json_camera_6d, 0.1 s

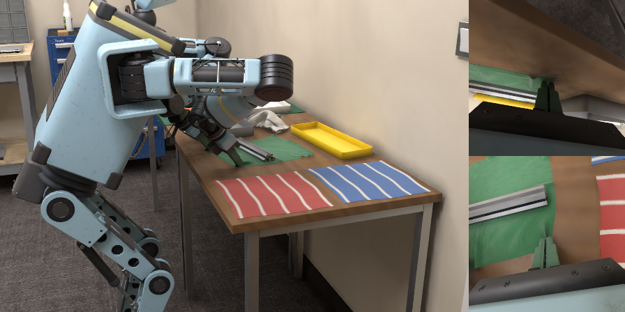R 12 17 1685, 50 67 54, 50 29 -82, 2. L -85 -33 1831, 57 60 56, -50 -28 82, 2. Base. Camera 1381, -1 -94 -34
{"right": {"position": [0.012, 0.017, 1.685], "rotation": [0.704, -0.683, 0.195, 0.503, 0.285, -0.816], "gripper": 0.002}, "left": {"position": [-0.085, -0.033, 1.831], "rotation": [-0.651, 0.746, -0.142, -0.502, -0.283, 0.817], "gripper": 0.002}, "base": [0.000, 0.000, 0.000]}

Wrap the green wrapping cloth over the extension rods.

{"right": {"position": [0.017, 0.010, 1.685], "rotation": [0.733, -0.642, 0.226, 0.502, 0.285, -0.816], "gripper": 0.000}, "left": {"position": [-0.080, -0.038, 1.830], "rotation": [-0.690, 0.702, -0.178, -0.497, -0.280, 0.821], "gripper": 0.000}, "base": [0.000, 0.000, 0.000]}
